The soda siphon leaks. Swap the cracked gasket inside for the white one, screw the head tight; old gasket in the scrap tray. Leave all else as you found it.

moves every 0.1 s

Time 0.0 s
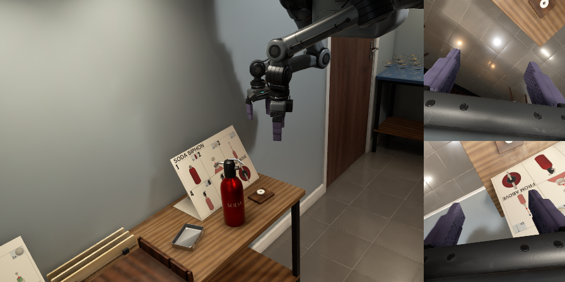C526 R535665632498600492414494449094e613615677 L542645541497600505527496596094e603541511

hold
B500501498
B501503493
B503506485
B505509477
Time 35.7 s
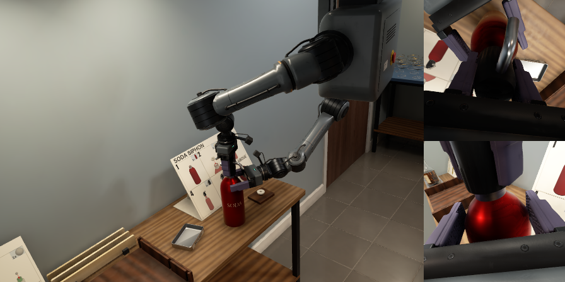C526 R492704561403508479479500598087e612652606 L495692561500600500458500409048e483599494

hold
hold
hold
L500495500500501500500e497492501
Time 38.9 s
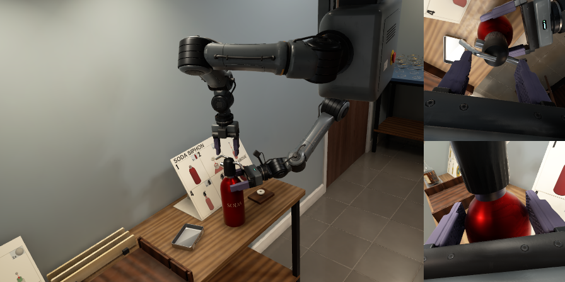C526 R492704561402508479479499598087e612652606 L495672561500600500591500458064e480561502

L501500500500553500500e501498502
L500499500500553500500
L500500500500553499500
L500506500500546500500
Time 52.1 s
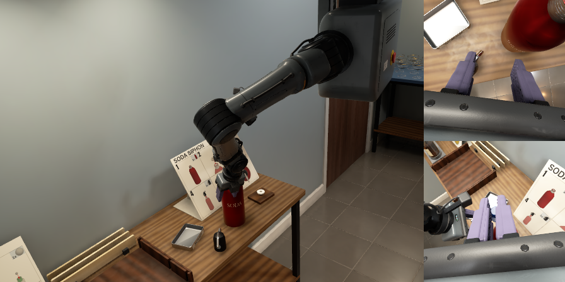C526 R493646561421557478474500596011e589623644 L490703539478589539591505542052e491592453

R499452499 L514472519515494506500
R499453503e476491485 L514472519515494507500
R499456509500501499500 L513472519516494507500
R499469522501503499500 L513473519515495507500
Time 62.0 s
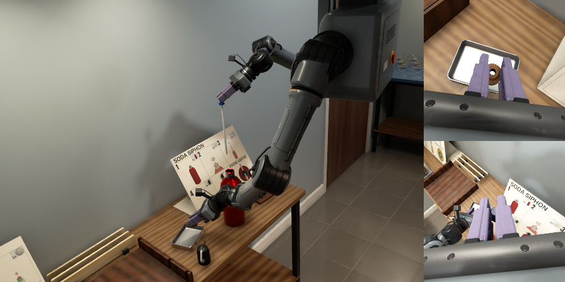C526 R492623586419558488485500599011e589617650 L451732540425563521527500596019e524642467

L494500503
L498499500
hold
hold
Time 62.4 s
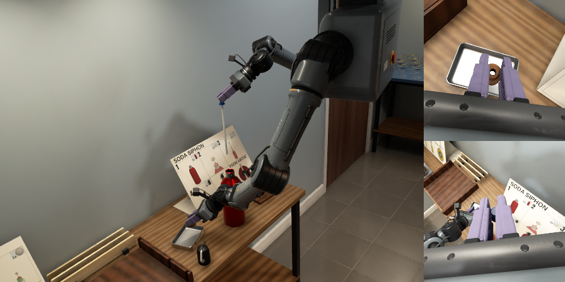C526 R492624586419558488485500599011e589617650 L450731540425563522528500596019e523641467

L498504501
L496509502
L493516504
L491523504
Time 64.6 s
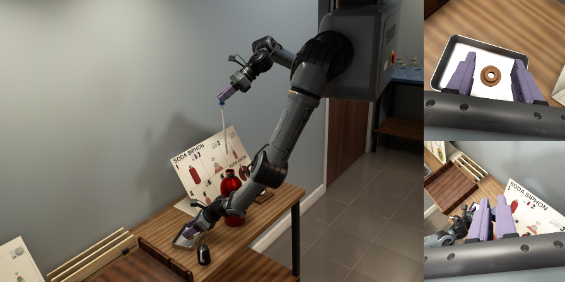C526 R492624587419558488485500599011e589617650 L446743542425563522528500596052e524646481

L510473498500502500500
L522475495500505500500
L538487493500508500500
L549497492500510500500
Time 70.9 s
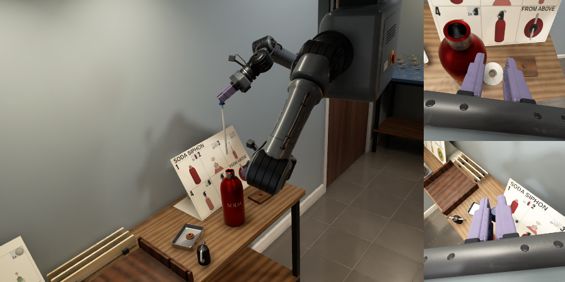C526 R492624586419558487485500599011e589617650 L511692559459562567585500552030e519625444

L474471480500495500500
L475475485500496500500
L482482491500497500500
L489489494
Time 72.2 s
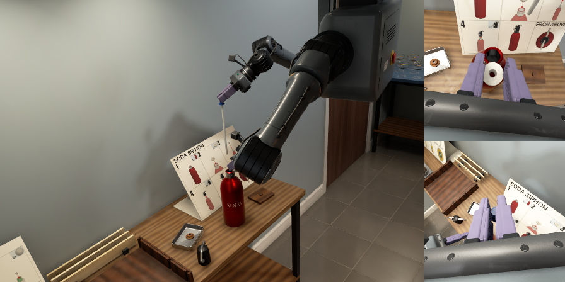C526 R492624586419558488485500599011e589617650 L498682557457565562582500557030e512613440

L486505521494500496500e485505521
L489508516495500496500e488505519
L494510508
L498510502
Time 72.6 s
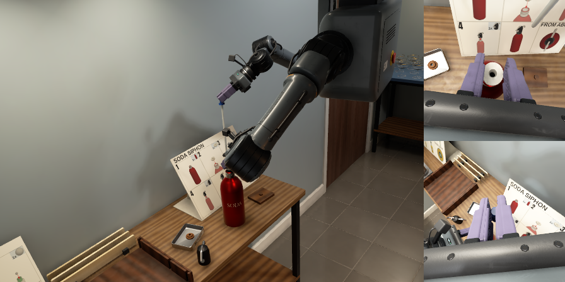C526 R492623587419558488485500599011e589617650 L493685564460572557582500557030e507616447

L501509499
L501506500
hold
L500501500
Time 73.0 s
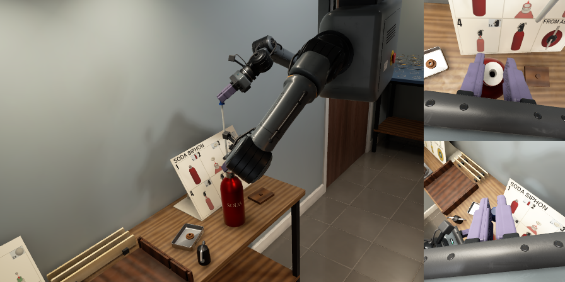C526 R492624586419558488485500599011e589617650 L494688564461572557582500557030e508617447

hold
hold
L500500500500500500522
hold
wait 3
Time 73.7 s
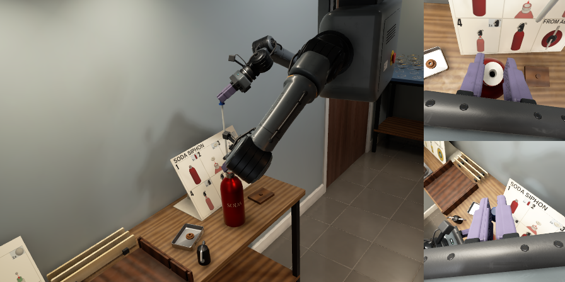C526 R492624587419558488485500599011e589617650 L494688564461572558582500557037e508617447

hold
hold
hold
R500500498 L500498500
R500499493500499500500 L501494498
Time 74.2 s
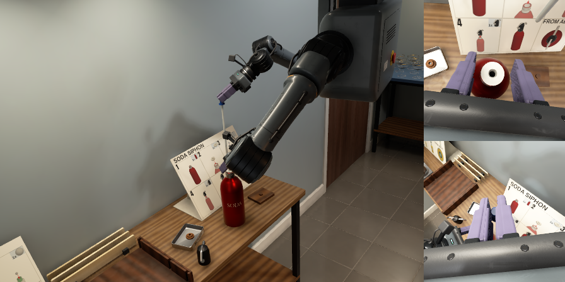C526 R492624586419558488485500599011e588617649 L494687564461572558582500557052e508617447

R501499485500498500500 L505491492
R501498476500497500500 L510490484
R501497467500496500500 L515491478
R501497460500495500500 L516492476
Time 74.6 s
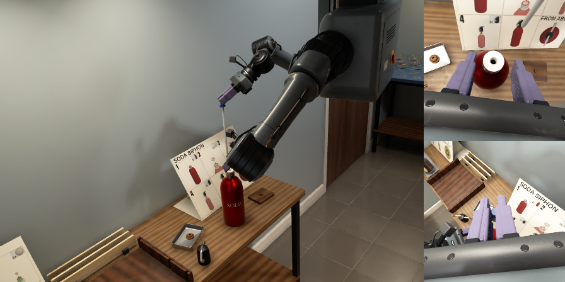C526 R493623576420558484480500598011e583617645 L498683558461572557582500557052e509612442

R501498460500495500500 L513494480
R501501466500496500500 L509497487
R501505477500497500500 L505498494
R501508490 L502499498
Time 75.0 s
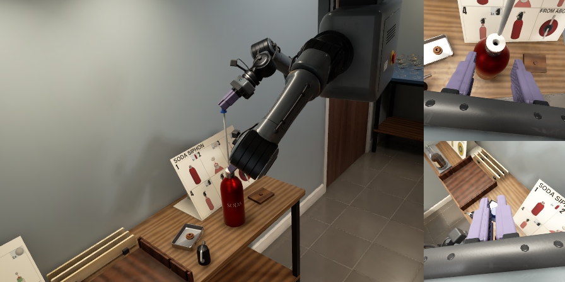C526 R493623561421558479474500597011e577617637 L502681551461572557582500557052e510608437

R501507498
hold
R500501501
hold
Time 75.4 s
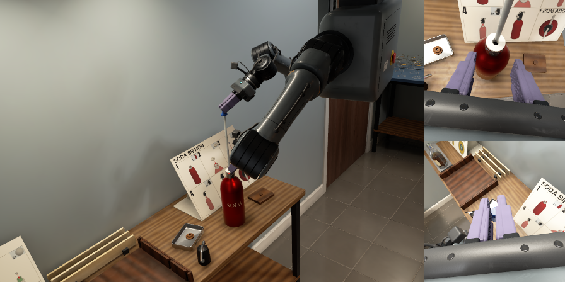C526 R493625561421558479474500597011e578618638 L502681551461572558582500557052e510608437

hold
R500504500 L497501496499500500511
R500509500 L492502490
R500511499 L485503480498501499500
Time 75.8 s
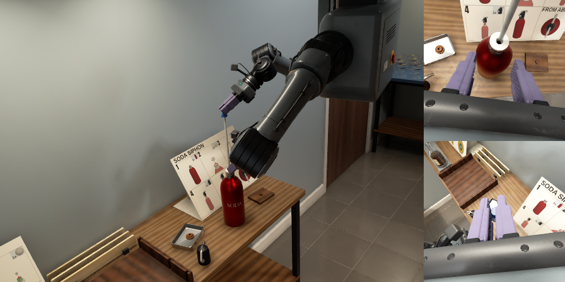C526 R493627561421558479474500597011e579619639 L501682549460572557582500557052e510606436

R500512499 L479508472497502498500
R500515500 L475517470493503497500
R501520501 L475526471489505495500
R500530501 L475531473487506494500
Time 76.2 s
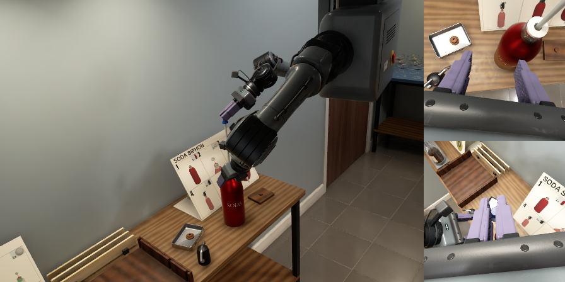C526 R493634561421558479474500597011e583621641 L491689536467579551585502552063e509596432

R500541500 L477532474486506494500
R501548499 L480530478486506494500
R501552500 L483526481488505494500
R500553501 L488518486492504496500
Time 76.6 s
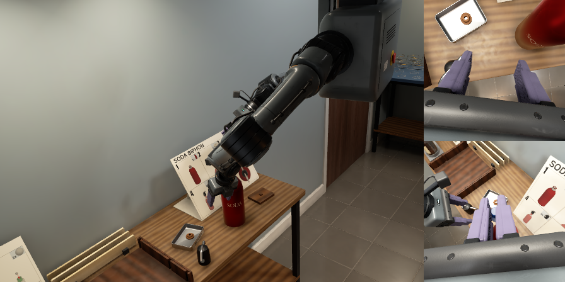C526 R493655561421558479474500597011e588622645 L481702526479591537590503544063e506599436

R500553500 L493511491495502498500
R501550499 L497505496497501499500
R501545500
R500534500
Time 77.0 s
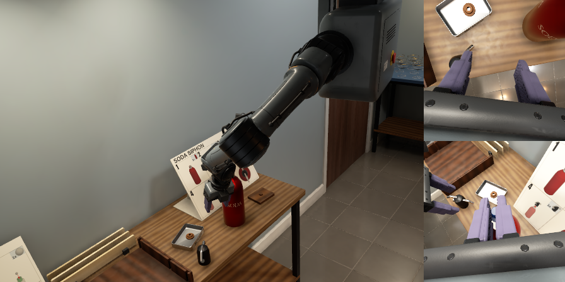C526 R493677561421558479474500597011e590625643 L480705524482593533591503542063e505600438

R500523499
R500515499
R500510500
R500505500501500500500
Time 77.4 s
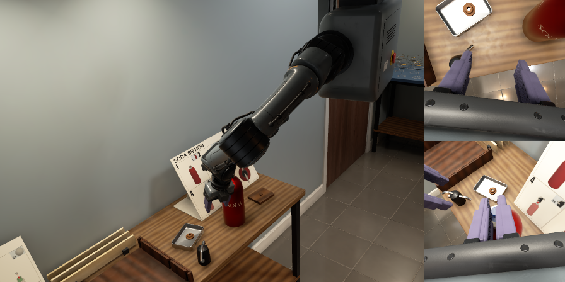C526 R493684561421557479474500597011e590627641 L480705524482593533591503542063e505600438

hold
L500501500
hold
hold
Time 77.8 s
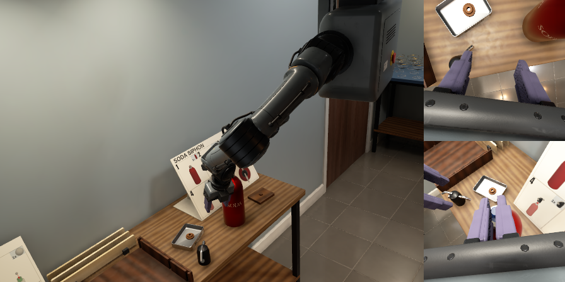C526 R493684561421557479474499597011e590627641 L480705524482593533591503542063e505600438

hold
R501503501500500499540 L497503497498501499500
R501503501500500499540 L494509493496502498500
R500503501501500499540 L488516488493503497500
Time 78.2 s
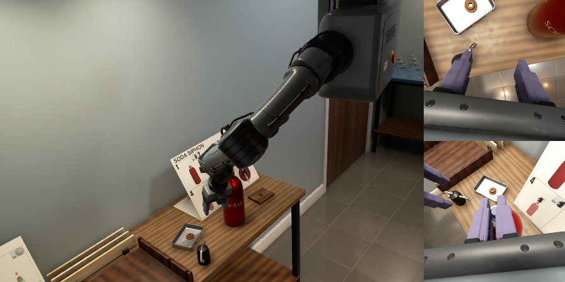C526 R493684561421558479474500596011e590627641 L478708522484594529592503540063e504601439

R500503500501500499540 L484523482490505496500
R501503501500500500540 L480528479488506495500
R500500500500500500540 L479531477486506494500
R500500500500500500540 L480529478486506494500
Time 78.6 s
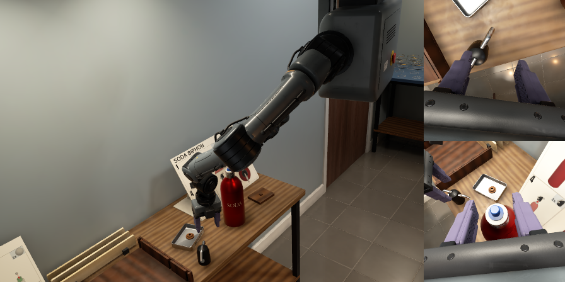C526 R493685561421558479474499596058e590627641 L469721512494599511595502531063e501608448

R500499500500500500540 L482525480488505495500
R506499501500500500529 L487518485491504496500
R513498503 L493511491495502498500
R520502504499501505500 L496505496498501500500
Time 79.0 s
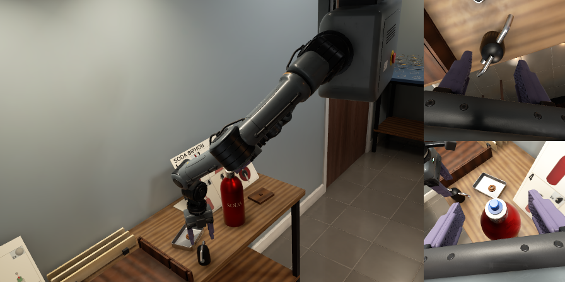C526 R497684562420557479474499597094e591627643 L464728506500600501597500526063e498613458

R524508504497501511500
R525514504496501514500 L500500499499500500500
R521517505496502517500
R517519504496502518500
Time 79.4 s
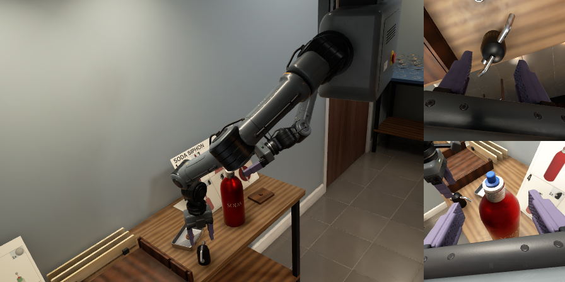C526 R507691564410537478476500597094e599632642 L464728506500600500597500525063e498613458

R516521503496502518500
R511525503496502517500
R506526501496502515500
R502520500498501511500 L500500500
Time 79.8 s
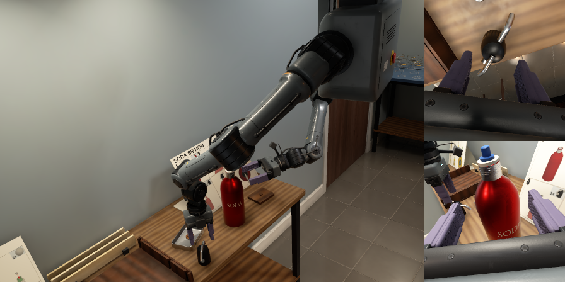C526 R511701565403513479478500598094e606643630 L464728506500600500597500525063e498613458

R501513500499501507500
R500507501
hold
hold
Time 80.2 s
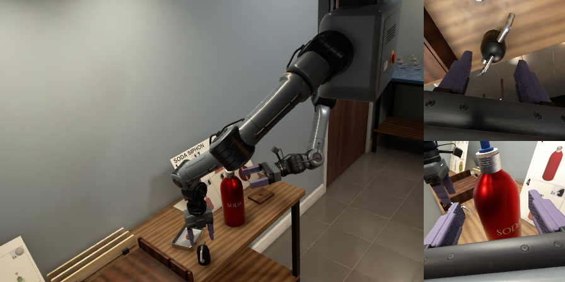C526 R511704565403509479479500598094e607646624 L464728506500600500597500525063e498613458

L499505500
L498510500
L499514500
L499516501
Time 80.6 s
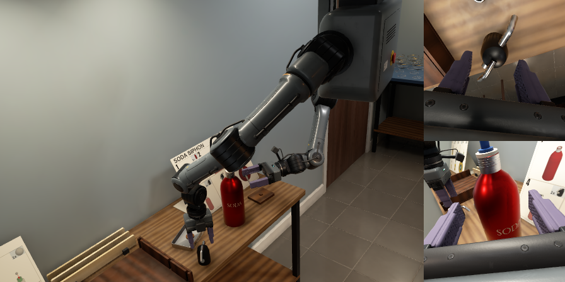C526 R511704565403509479479500598094e607646624 L463733506500600500597500525063e498615461

L500516500
L500517500
L500519499
L500521500
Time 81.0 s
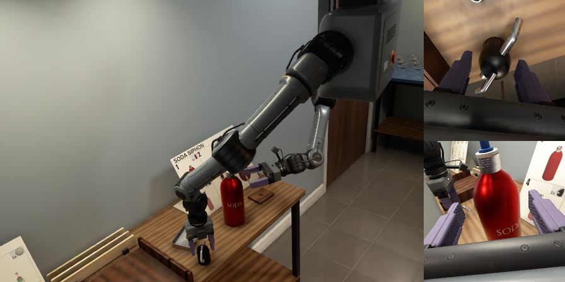C526 R511704565403509479479500598094e607646624 L463741506500600500597500525063e499620465

L500523501
L500522501
L500518500
L500513499
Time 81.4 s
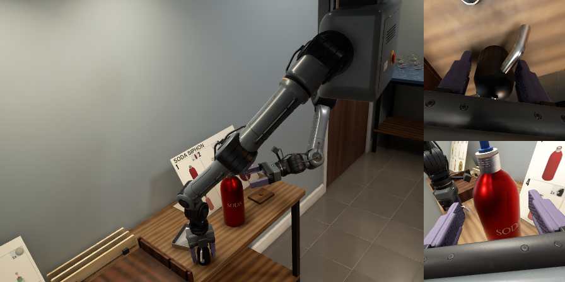C526 R511704565403509479479500598094e607646624 L463750506500600500597500525063e501625472

hold
L500501500
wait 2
L500500500500500500460
L500500500500500500460
L500500500500500500460
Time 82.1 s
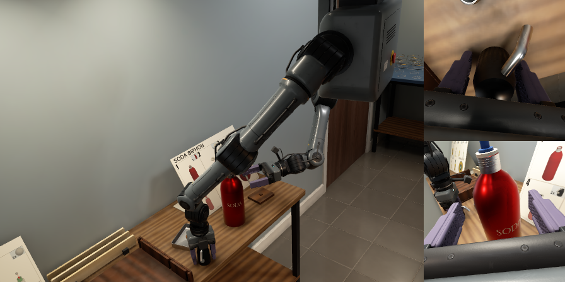C526 R511704565403509479479500598094e607646624 L463751506500600500597500525063e501626474

hold
L500500500500500500460
L500500500500500500490
R499500500 L500499500500500500490
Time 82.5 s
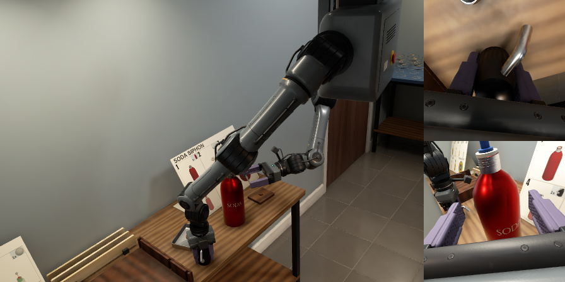C526 R511704565403509479479500598094e607646624 L463751506500600500597500525047e501626474

R494500499 L500494500500500500490
R488500498 L499486500
R481499496 L499472501500498500500
R477500495 L501460503500495500500
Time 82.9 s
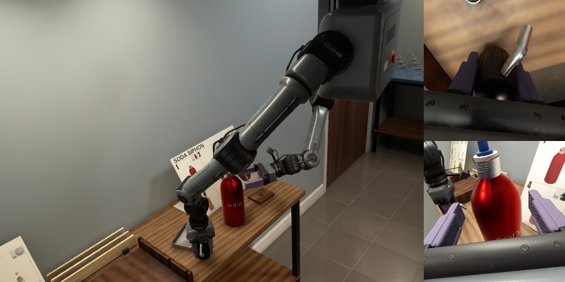C526 R505704564403509479479500598094e604646621 L464742507499600500596501528047e500622468

R476500494 L504457508500490500500
R477500495 L507459512500484499500
R480500497 L509462515500482499500
R483500497 L509465515500482500500
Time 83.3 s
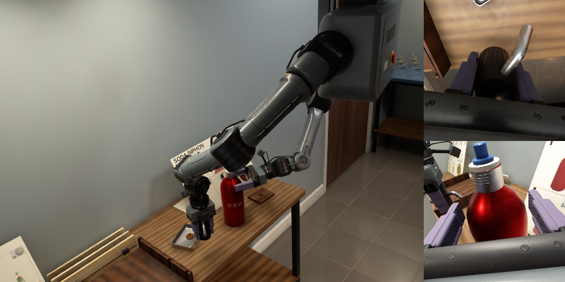C526 R495704562403509479479500598094e599646616 L467724512499600500587501549047e499615459

R487500497 L510467516500482500500
R490500497 L510468518500482499500
L511469519500482499500
R498500500 L512470520500482500500
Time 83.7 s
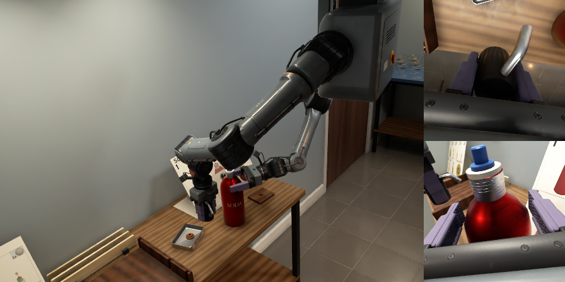C526 R492704561403509479479500598094e597646613 L471710520500600500570500572047e497612457

L513471521500482500500
L513471522500482499500e492494510
L513471522500482499500e487488513
L513472523500481500500e486486515
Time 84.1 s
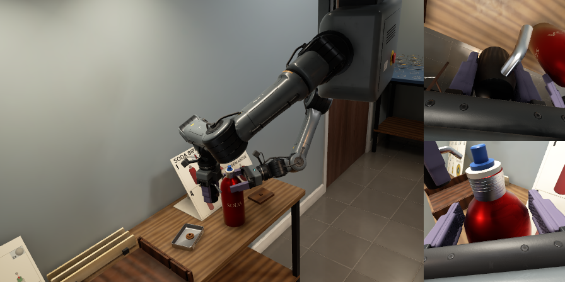C526 R492704561403509479479500598094e597646612 L477697530500600500547500588047e494609461

L514473524500481500500e486486518
L514473524500482499500e486485520
L514474524500482499500e487485521
L514474524500482500500e486481524
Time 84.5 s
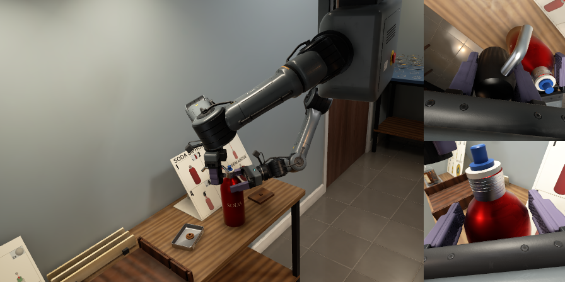C526 R492704561403509479479500598094e597645612 L483685541500600500521500598047e488602469

L515476525500482500500e486479526
L515478525500481499500e487478527
L516482526499481499500e490483529
L516487527499482500500e492486531
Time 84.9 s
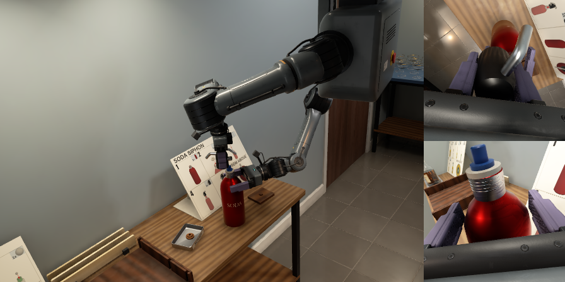C526 R492704561403509479479500598094e597645612 L490676552500600500492500600047e482593481

L517497528500484500500e494487532
L516506526500486500500e497492532
L509512516500491500500e498492521
L503513506501496500500e499494509
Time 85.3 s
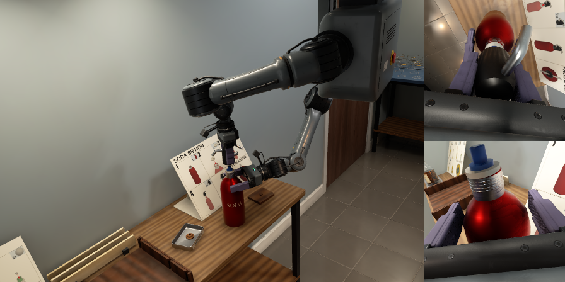C526 R492704561403509479479500598094e597646612 L495679561500600500475500597047e480589494

L500508500e500498502
hold
hold
hold
R500500500500500500460 L500503500
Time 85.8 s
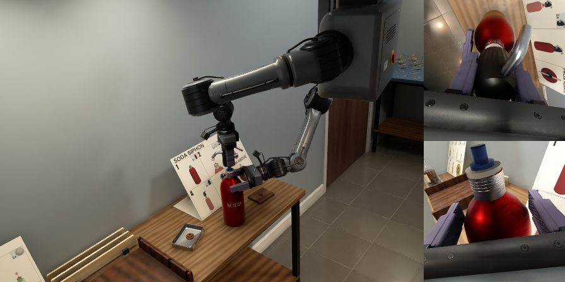C526 R492704561403509479479500598094e597645612 L495681561500600500474500597047e480588494

R500500500500500500460 L500508500e500499504
R500500500500500500460 L500512501e499494507
L500512501
L500512500
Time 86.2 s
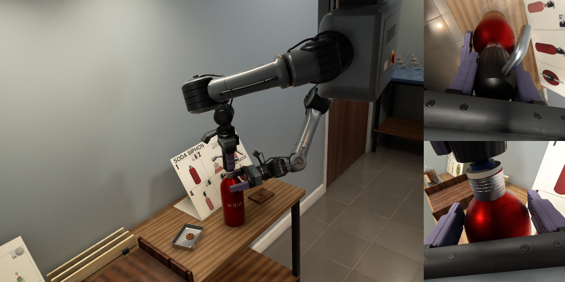C526 R492704561403509479479500598087e597645612 L495685561500600500474500597047e480588496

R500500500500500500460 L500511499
R500500500500500500490 L500510500
R500500500500500500490 L500509500
R500500500500500500490 L500507500
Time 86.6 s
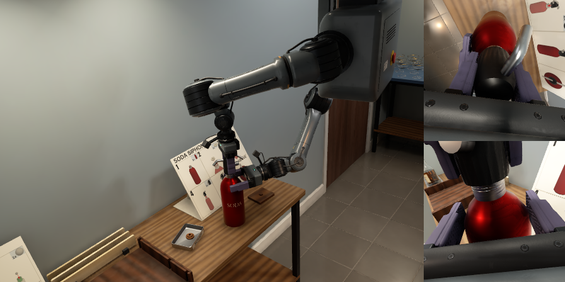C526 R492704561403509479479500598087e597645612 L495690561500600500474500597047e481590496

L500506500
hold
R500500500 L499502500
R500500500500500500500
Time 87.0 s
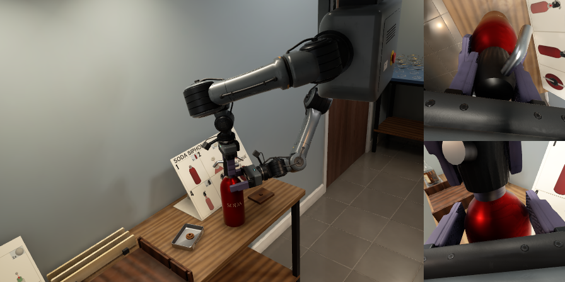C526 R492704561403509479479500598087e597645612 L495691561500600500475500597047e481591497

hold
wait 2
L500502500500522500500
L500502500500545500500
L500502499500553500500e498489505
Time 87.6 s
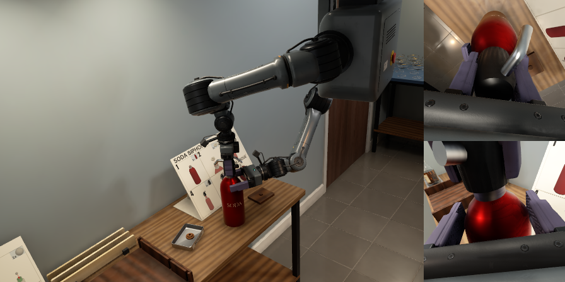C526 R492704561403509479479500598087e597645612 L495691561500600500518500598047e481590497

L500502499500553500500
L500502500500553500500
L500502500500554500500
L500502500500553500500e499488508
